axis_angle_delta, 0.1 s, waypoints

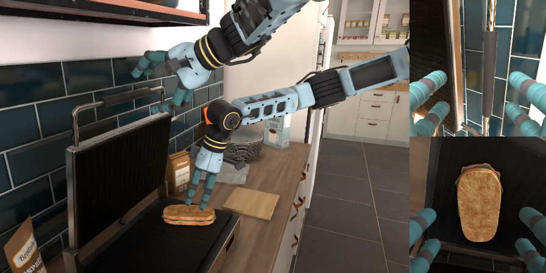R 607 -13 165, 29 8 -95, -29 96 0, 83, tips 18 -49 131, 19 50 131, -19 49 131, -19 -49 131. L 656 101 452, 87 -5 -49, 49 -2 87, 61, tips 19 39 131, 19 -39 131, -19 -39 131, -19 38 131. Camera 342 596 540, 36 -88 -31, -93 -37 -1

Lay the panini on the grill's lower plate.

right position: -7.3 -3.2 5.5; rotation: 0.13 0.99 -0.01 0.4; gripper: 8.3; thumb: 0.0 -0.1 0.0; index: 0.0 0.1 0.0; middle: 0.0 0.0 0.0; ring: 0.0 0.0 0.0
left position: 0.0 0.0 0.0; rotation: 0.43 -0.90 0.10 0.3; gripper: 6.2; thumb: 0.0 0.0 0.0; index: 0.0 0.0 0.0; middle: 0.0 0.0 0.0
